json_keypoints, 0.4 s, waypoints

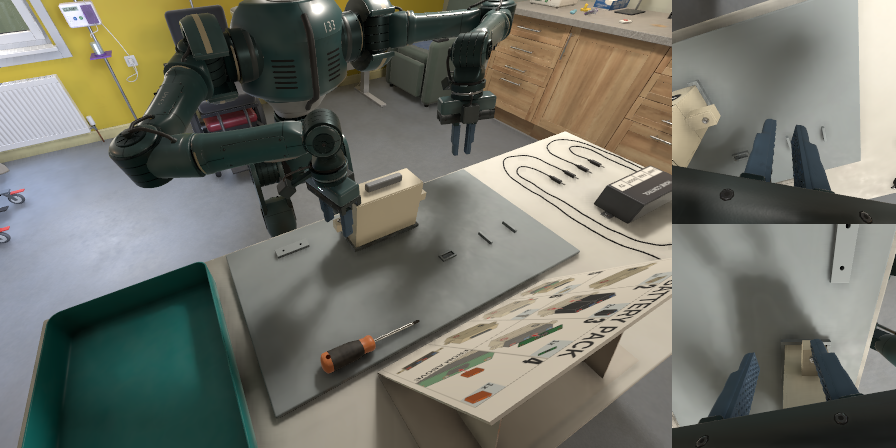R 448 -94 122, 2 9 -100, -98 -21 -4, 52. L 416 255 176, 17 5 -99, 48 87 12, 17. Base. Camera 865 -293 571, -65 30 -70, 45 89 -3
{"right": {"points": [446.1, -104.9, 241.2, 483.4, -86.5, 123.1, 413.3, -101.2, 120.4]}, "left": {"points": [396.3, 249.6, 294.3, 425.1, 271.4, 178.3, 407.3, 239.1, 173.8]}, "base": [0.0, 0.0, 0.000]}

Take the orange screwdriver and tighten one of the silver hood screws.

{"right": {"points": [525.1, -185.2, 216.8, 569.2, -143.9, 107.2, 498.5, -152.1, 99.0]}, "left": {"points": [382.4, 312.5, 322.8, 420.1, 339.4, 210.6, 408.6, 304.6, 204.5]}, "base": [-0.1, -0.1, 0.000]}
